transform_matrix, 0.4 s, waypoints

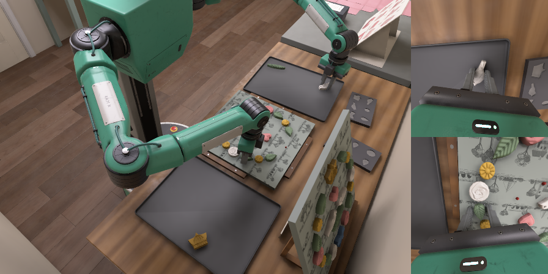R 570 -119 28, 0 0 -100, -27 96 0, 35. L 662 414 17, 0 0 -100, 98 -21 0, 23. Base. Camera 779 -651 810, -37 52 -77, 82 58 0
right matrix: -0.964 -0.265 0.000 0.570 -0.265 0.964 -0.002 -0.119 0.001 -0.002 -1.000 0.028; gripper: 0.035
left matrix: 0.212 0.977 -0.003 0.662 0.977 -0.212 -0.001 0.414 -0.001 -0.002 -1.000 0.017; gripper: 0.023
base: 0.000 0.000 0.000

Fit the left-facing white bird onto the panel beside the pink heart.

right matrix: -0.964 -0.265 0.001 0.569 -0.265 0.964 -0.001 -0.119 -0.001 -0.001 -1.000 0.034
left matrix: 0.212 0.977 -0.002 0.662 0.977 -0.212 -0.001 0.414 -0.001 -0.002 -1.000 0.027; gripper: 0.000
